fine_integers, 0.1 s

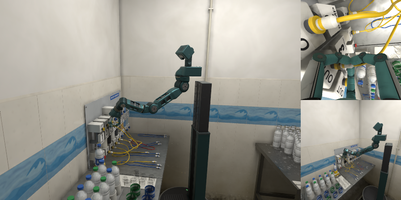R 686 163 317, 25 7 -97, -57 82 -9, 8, tips 0 -9 134, 7 4 133, -17 10 138. Base. Camera 466 1672 849, -6 -98 -20, -100 6 1
68560,16328,31727,-8784,27451,-150,794,0,-924,13399,669,386,13336,-1719,992,13813,0,0,0

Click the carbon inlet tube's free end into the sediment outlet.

69483,16130,31921,-8757,27430,-148,0,0,296,12452,-1124,-610,11645,1070,-601,11428,15,0,-1
